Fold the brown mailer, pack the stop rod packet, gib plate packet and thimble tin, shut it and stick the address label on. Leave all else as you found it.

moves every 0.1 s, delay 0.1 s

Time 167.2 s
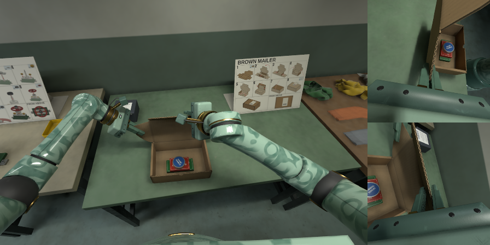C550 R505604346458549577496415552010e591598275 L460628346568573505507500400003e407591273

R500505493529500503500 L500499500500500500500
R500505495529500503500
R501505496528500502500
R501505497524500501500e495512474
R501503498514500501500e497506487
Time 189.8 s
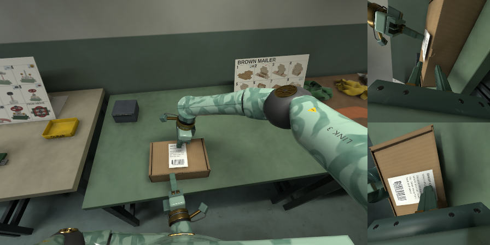C550 R497646342480597488489510599000e558557311 L491648308480521596502598479030e435611251

L500500505
L500500503
hold
hold
hold
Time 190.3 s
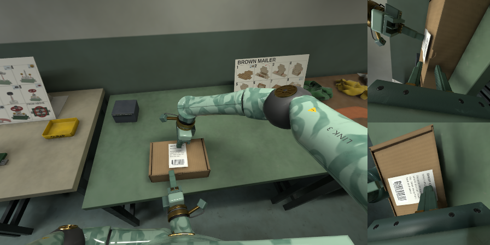C550 R497646342480597488489510599000e558557311 L490648310480521596502598479030e435611252

hold
hold
L500501501
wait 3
R502505495
R503504487
R504503478
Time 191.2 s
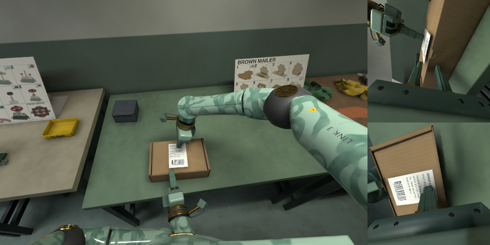C550 R498646341480597489489509599000e560556311 L490649309480521596503598479030e435611252

R504503473
R503502473
R503501475
R503501475
R504500477
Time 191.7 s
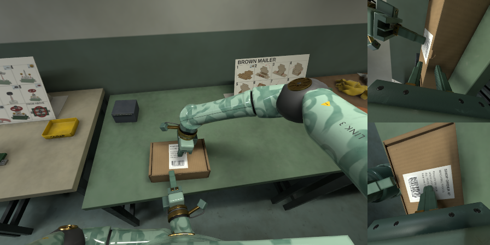C550 R499646329480597489489509599000e566552312 L490649309480521596502598479030e435611252

R503500477
R502500478
R502500483
R501499492
hold
